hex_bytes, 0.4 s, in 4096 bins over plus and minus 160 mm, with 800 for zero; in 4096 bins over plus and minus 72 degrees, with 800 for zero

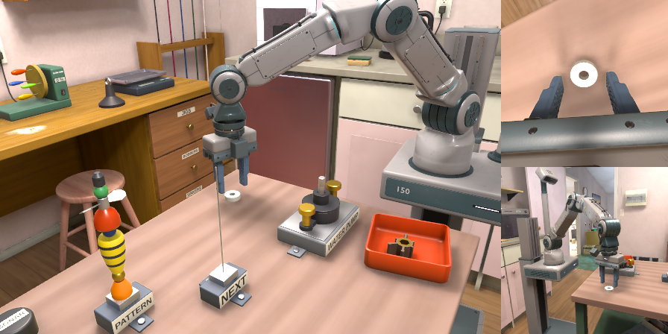R -53 400 797, -1 100 0, 81 0 59, 51. Base. Camera 1395, -1 41 91, 100 3 0

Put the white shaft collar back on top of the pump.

8057FE82A80080080088B800800800
